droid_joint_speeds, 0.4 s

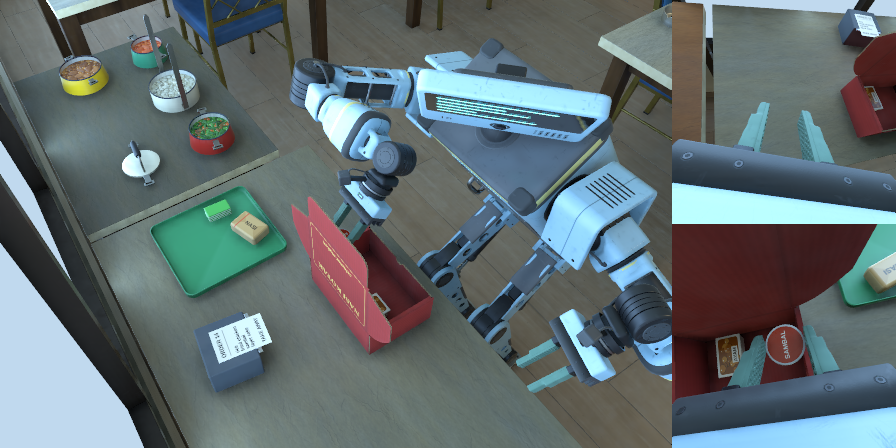R joints 142 25 -89 122 -112 95 96, 510 -61 152, 63 -2 -77, -1 -100 1, 45. L joints 35 70 46 130 -89 88 12, 437 418 224, 72 -26 -64, -33 -94 0, 35. Torso joints 266. Base. Camera 934 620 1175, -33 -54 -78, -84 54 -2

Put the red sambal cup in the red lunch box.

[-0.01, -0.33, -0.02, -0.34, -0.04, -0.03, -0.01, 0.62, 0.00, 0.00, 0.00, 0.00, 0.00, 0.00, 0.00, 0.68, 0.001, 0.000, 0.000, 0.000]
